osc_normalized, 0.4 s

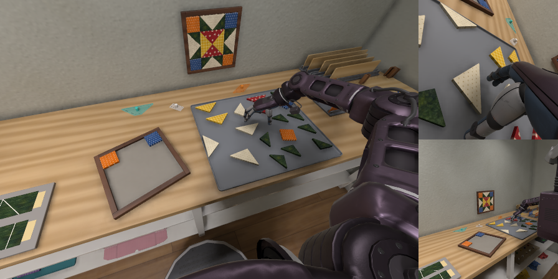R 519 -353 38, 0 1 -100, 52 85 1, 81, tips 12 -8 104, 20 87 105, 5 87 106, -8 34 56, -18 33 50. Base. Head -17 52. Camera 123 -25 516, 59 -18 -78, -29 -96 0

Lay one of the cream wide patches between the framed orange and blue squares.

[-0.015, 0.083, 0.026, -0.010, 0.006, 0.001, -1.00, 0.000, 0.000, 0.000, 0.000, 0.000, 0.000, 0.000, 0.000, 0.000, 0.000, 0.000, 0.000, 0.000, 0.000, 0.000, 0.000, 0.000, 0.000, 0.000, 0.000]
